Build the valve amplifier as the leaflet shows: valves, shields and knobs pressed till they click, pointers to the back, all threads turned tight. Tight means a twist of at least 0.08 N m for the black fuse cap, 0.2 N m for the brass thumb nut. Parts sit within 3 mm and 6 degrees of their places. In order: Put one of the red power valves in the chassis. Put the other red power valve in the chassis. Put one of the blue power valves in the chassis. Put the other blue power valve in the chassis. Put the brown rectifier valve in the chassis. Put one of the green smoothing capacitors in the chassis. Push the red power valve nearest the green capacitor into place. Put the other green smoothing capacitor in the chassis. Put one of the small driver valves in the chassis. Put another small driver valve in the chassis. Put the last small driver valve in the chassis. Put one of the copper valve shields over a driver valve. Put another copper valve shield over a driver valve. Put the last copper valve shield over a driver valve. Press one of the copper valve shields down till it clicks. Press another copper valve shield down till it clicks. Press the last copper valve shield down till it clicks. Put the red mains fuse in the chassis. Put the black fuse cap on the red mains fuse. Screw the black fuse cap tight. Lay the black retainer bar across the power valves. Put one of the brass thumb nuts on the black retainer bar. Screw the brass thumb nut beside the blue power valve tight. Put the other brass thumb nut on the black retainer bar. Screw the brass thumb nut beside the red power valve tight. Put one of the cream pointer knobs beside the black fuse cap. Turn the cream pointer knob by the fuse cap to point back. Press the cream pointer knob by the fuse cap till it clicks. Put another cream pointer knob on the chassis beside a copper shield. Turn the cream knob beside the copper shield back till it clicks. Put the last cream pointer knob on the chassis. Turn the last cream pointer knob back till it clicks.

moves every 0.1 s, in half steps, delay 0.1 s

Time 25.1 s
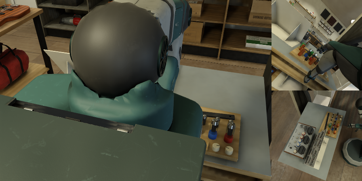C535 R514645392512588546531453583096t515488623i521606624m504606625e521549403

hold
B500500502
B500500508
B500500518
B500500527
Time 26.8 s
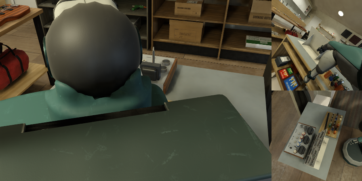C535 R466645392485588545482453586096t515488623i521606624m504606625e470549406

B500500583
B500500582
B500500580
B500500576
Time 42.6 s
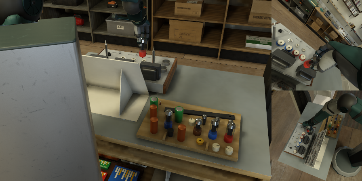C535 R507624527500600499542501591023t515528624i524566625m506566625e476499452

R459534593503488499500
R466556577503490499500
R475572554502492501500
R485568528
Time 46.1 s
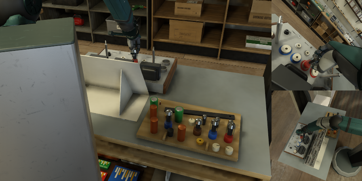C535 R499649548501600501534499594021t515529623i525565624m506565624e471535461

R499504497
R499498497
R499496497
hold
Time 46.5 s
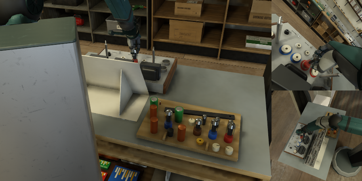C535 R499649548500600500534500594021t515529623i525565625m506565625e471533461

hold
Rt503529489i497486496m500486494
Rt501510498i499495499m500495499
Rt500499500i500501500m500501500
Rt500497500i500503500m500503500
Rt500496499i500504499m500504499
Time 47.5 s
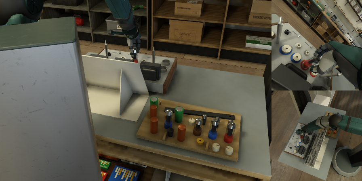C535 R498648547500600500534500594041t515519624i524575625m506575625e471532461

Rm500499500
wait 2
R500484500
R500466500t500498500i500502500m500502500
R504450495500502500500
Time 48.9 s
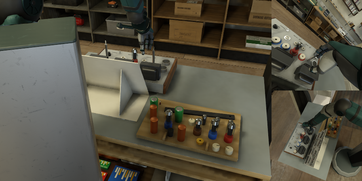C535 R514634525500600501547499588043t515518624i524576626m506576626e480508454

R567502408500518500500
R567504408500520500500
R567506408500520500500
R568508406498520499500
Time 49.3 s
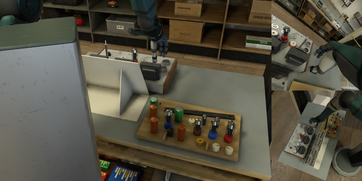C535 R527634506500600501559500581043t515518624i524576626m506576626e489503447

R568508406498520499500
R567506408500520500500
R565508407500522500500
R566508405500522500500
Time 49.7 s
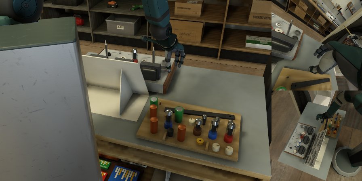C535 R541635487500600500570500571043t515518624i524576626m506576626e498502438

R566508405498522499500
R566510405498522499500
R566510405500522500500
R568510406500522500500
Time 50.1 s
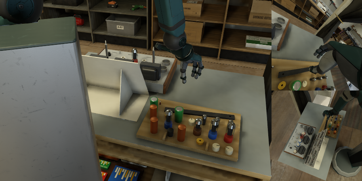C535 R554637467500600500581500559043t515518624i524576626m506576626e507503428

R566512405500522500500
R564514406500522500500
R565514407500522500500
R565516407498520499500
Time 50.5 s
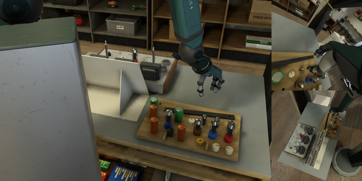C535 R568640448500600500590500544043t515518624i524576626m506576626e515505417

R563520408498520499500
R555524420500518500500
R544530434500514500500
R525532461499508497500
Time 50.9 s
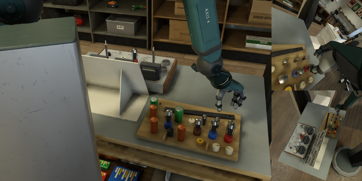C535 R581644430499600500595501530043t515518624i524576626m506576626e521511406

R508532484
R502522496
R501510498500500500500
hold
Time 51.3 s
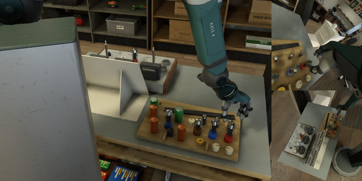C535 R584650425500600500596500527043t515518624i524576626m506576626e523517404

hold
hold
hold
R500512500
R500526500
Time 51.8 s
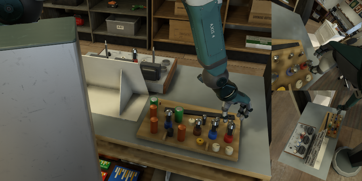C535 R584651425500600500596500527043t515518624i524576626m506576626e523518404

R500540500
R500548500
R500542500
R500530500
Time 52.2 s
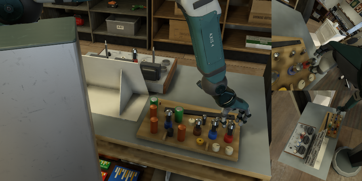C535 R584658425500600500596500527043t515518624i524576626m506576626e524525404

R500516500
R500508500
hold
hold
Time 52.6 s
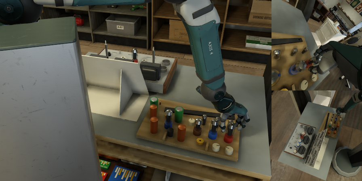C535 R584663425500600500596500527043t515518624i524576626m506576626e524529404

Rt500506500i500493500m500494500
Rt500513500i500487500m500488500
Rt500509500i500491500m500491500
Rt500505499i499497499m500497499
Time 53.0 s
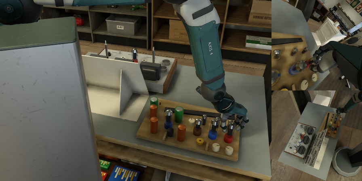C535 R584663425500600500596500527027t515526625i524567626m506568626e524529404

Rt501509497i499496498m500497498
Rt501515496i499493498m500494498
Ri499492498m500494498
Rm500494498
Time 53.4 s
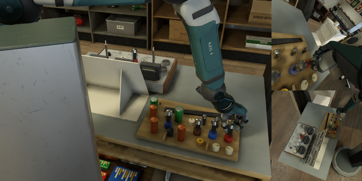C535 R584663425500600500596500527024t515528624i524567625m506567625e524529404

Rt501508498i499494498m500496498
hold
Ri499494499
R500496500t501509498m500496499
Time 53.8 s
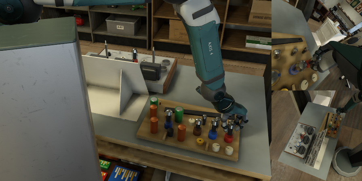C535 R584663425500600500596500527024t515528624i524566625m506566625e524529404

R500484500
R499468502
R496442505
R490420511500498500500
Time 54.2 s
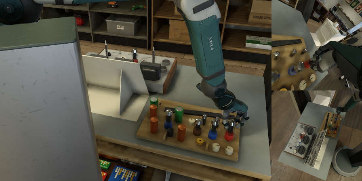C535 R584658425500600500596500527024t515528624i524566626m506566625e524526404

R483408527500494500500t501510498
R473408543499490502500t501512497i499493498m500495498
R464418558499486502500t501513497
R455428572500484500500t501514496i499492498m500494498
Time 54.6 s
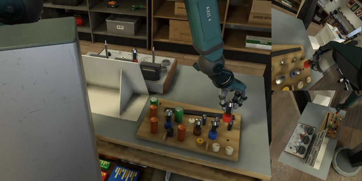C535 R580639431500600500595500532023t515528624i524566625m506566625e520509406

R451440581500482500500
R449450586499480502500
R444462591499480502500
R443468595500480500500t501512497i499493498m500495498
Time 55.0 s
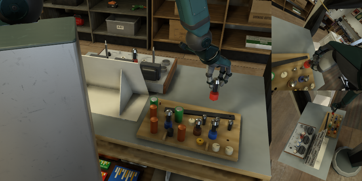C535 R570627448500600500589500545023t515528624i524566625m506566625e512496414

R441474594500480500500t501510497i499494498
R440476596500478500500t501509498m500496499
R440478596500478500500t501511498
R440478596499480502500t501513497m500495499
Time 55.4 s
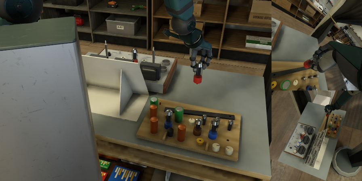C535 R559622465501600500582500557023t515528624i524566625m506566625e504491423

R439478597502480501500t501511497m500496498
R439476597502480501500t501509498m500496499
R440478596500480500500t501510497m500495498
R440478596500480500500t502512496i499493498
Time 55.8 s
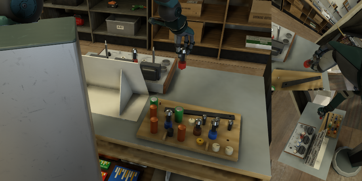C535 R545617487500600500571500570023t515528624i524566625m506566625e496489432

R440478596500480500500t501511497
R439478593500480500500t501509498i499495499m500496499
R439482593500482500500
R438486595502482501500
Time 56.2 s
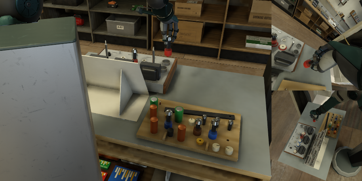C535 R533613507500600499560500580024t515528624i524566625m507566625e488489439

R440494596502482501500
R440504596500482500500t501511497i499493498
R441522589500484500500t501510498i499494499
R445540585502486501500t501511497i499493498m499495498
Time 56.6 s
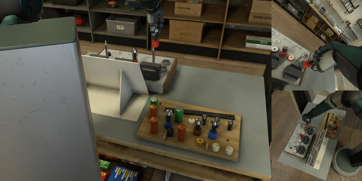C535 R521612527500600499549501587023t515528624i524566625m507566625e481494447

R454564571502488501500t502513497m499494498
R463584556502492501500i499492498
R476596537503494499500t502515496i499491498m500493498
R486598520
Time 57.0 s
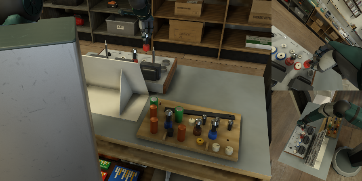C535 R512627541500600499542501591023t515528624i524566625m506566625e477510456

R495580506
R497556501
R500530500
Rt501510498i498494499m500496499
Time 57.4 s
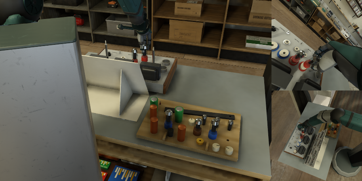C535 R511642543500600500541500591023t515528624i525566625m506566625e477526458

R501504498
R501502498500500500500
Rm500496498
hold
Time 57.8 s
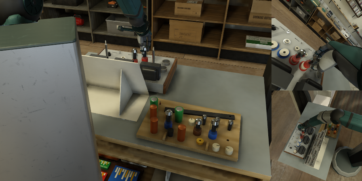C535 R511643543500600500541500591023t515528624i524566626m506566625e477528458

hold
R502508501
R502516501
R502518501
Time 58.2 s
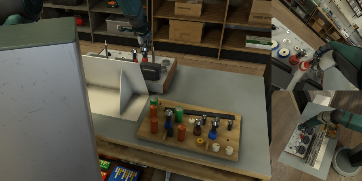C535 R511644543500600500541500591023t515528624i524566626m506566625e477528458

R502516501
R501514498
R499516497t500512497i499493498m500496499
Rt500514496i499492497m500495498
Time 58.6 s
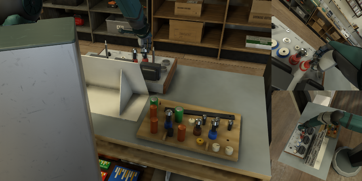C535 R511646543500600500541499591023t515528624i524566626m506566625e477531458

Rt501515496
R499514497i499492498
Rm500495499
Rt501519494i499490497m500493498
R499520497t503531488i498484495m500487496
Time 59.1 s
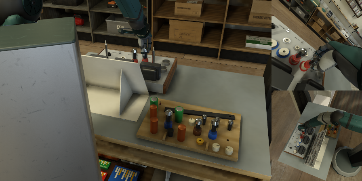C535 R511646543500600501541499591022t515528624i524566625m506565624e477532458

R499526497t504537483i497480493m499483494
R500532496t504537483i496480493
R498540495t505537483m499482492
R498546495
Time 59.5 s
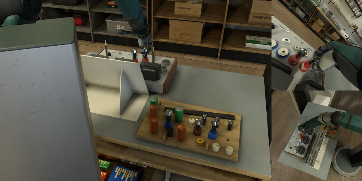C535 R512646544501600501541499591020t515530623i525566625m505565625e477533458

R496550494
R500538496
hold
hold
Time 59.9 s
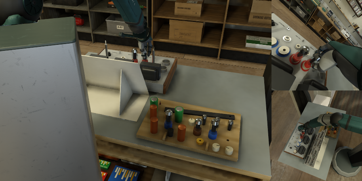C535 R512650544500600501541499591019t514532623i525568626m504563624e477537458

hold
R498508495
R498496495
R499496497
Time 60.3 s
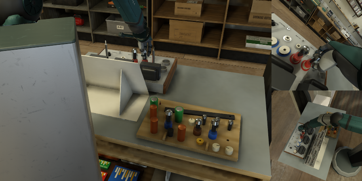C535 R511650543500600501541499591019t514532623i525568626m504563624e477536458

Rt505532486i496478493m502486494
Rt504527489i497481494m502488495
hold
Rt503529487i496480493m500486493
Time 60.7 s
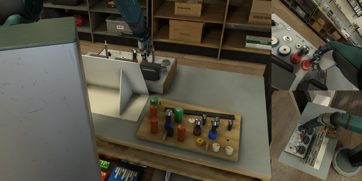C535 R512650543500600500541500591020t515531623i526568626m505563625e477535458

R499504497t503528488i496481494m500487494
R499510497t503528489
R499518497
R499524497
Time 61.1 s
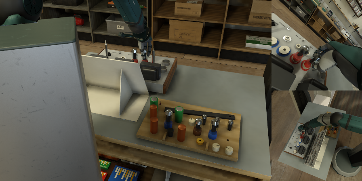C535 R512650543501600501541499591020t515531623i526568626m505563624e477536458

R497530496
R497534496t504529488i496481494
R498534495t505531486i495479493m500486493
Rt505533485m500485493
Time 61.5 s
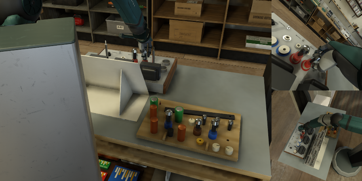C535 R512651543501600501541499591019t514531623i526567626m505563624e477538458

Rt505534484i495479493
R497528496t506535484i496478493m501484493
Rt506535483i496478492
R497520496
R497512496
R496504498
